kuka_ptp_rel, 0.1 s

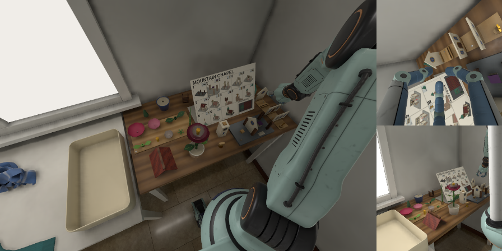R joints 48 31 110 -55 -13 -108, 427 -453 196, 52 -40 -76, -34 71 -61, 30, tips 0 -23 147, 20 11 146, -19 12 147. Torso joints 286. Base. Camera 38 189 763, 52 -17 -84, -31 -95 0

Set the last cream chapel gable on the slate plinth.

PTP_REL {A1 -0.63, A2 0.63, A3 -1.78, A4 0.22, A5 2.08, A6 1.77}
GRIP(30.0)
